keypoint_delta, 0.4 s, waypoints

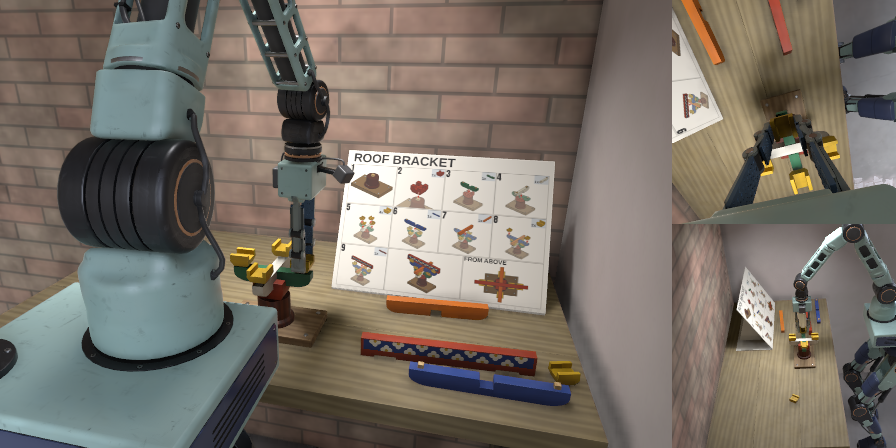R -61 368 829, -3 100 -1, -25 -1 -97, 35. Base. Camera 524, 0 35 94, 100 0 0

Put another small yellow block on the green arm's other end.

R500500500504500514497499486 B500500500
